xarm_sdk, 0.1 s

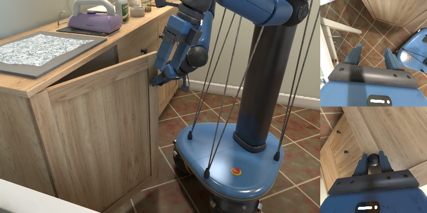R 364 -115 231, 45 -62 -64, 89 34 29, 34. L 471 193 444, 37 -12 -92, -84 -45 -28, 67. Camera 764 772 702, -36 -78 -52, -91 42 0
right.set_servo_cartesian([363.7, -115.0, 231.4, 155.4, 45.3, 92.8])
right.set_gripper_position(306)
left.set_servo_cartesian([471.3, 193.3, 444.1, -162.9, -15.7, -66.5])
left.set_gripper_position(605)

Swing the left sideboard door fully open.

right.set_servo_cartesian([362.6, -115.9, 231.2, 155.1, 44.9, 92.6])
right.set_gripper_position(595)
left.set_servo_cartesian([480.7, 161.0, 443.5, -158.7, -14.1, -74.9])
left.set_gripper_position(556)
